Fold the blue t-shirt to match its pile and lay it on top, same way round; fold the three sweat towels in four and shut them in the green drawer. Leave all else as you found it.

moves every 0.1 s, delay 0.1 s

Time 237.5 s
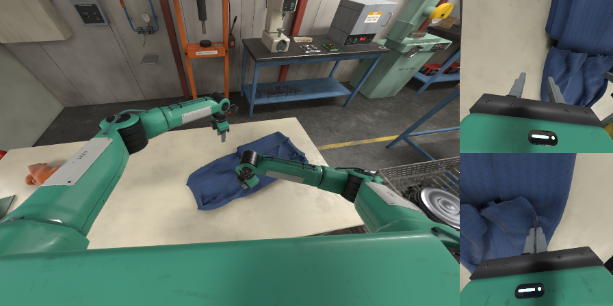C552 R516678337499600500562501421002e604615307 L485649397500600500544501410045e422577329 E497552

R496479497
R496475496
R496477495e498492508
R498480491500504500500 Le503496501
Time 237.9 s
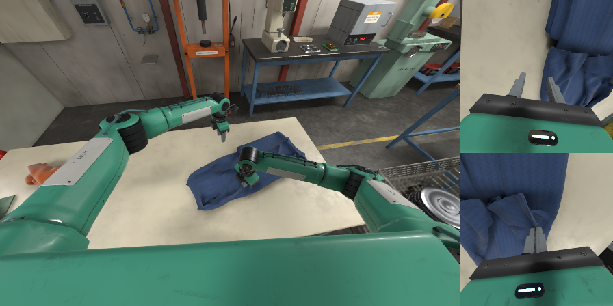C552 R514668336499600501562501421002e604612309 L485649397500600500544501410045e422577329 E497552

R500484484499508500500
R501486480499509500500
R502488479500510499500
R502488479500511499500
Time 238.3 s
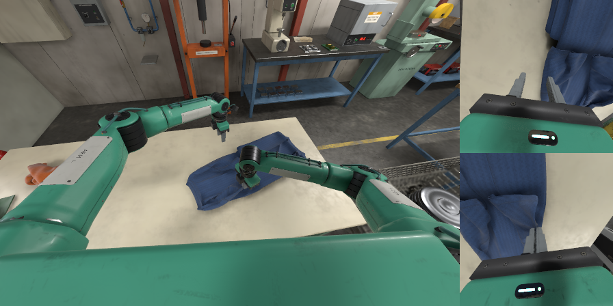C552 R515662329499600500552500415002e605612308 L485649397500600501544501410045e422576330 E497552

R502488479500511500500
R502488478500511500500
R502488478500511500500
R502487479500511500500e502502497
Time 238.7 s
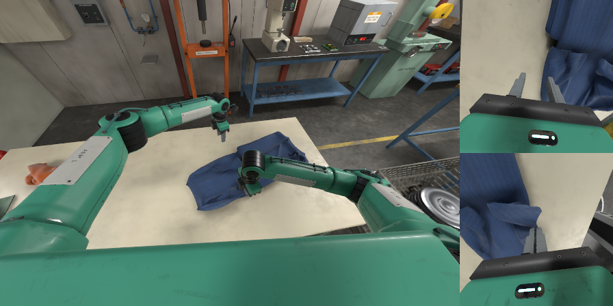C552 R516657320500600500537500407002e607615305 L485649397500600500544501410045e422576330 E497552

R502489480500510500500e502501497
R501493488500506500500
R500497495
hold
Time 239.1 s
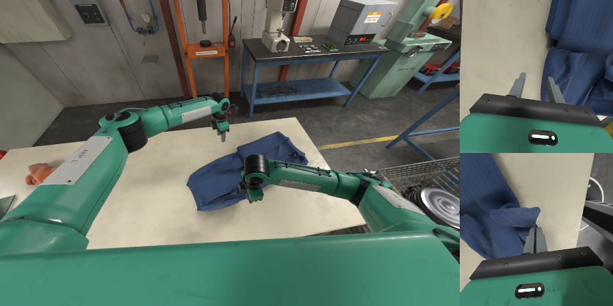C552 R517654314499600500526501403002e608616304 L485649397500600500544501410045e422576330 E497552

hold
hold
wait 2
L506504485
L513510471
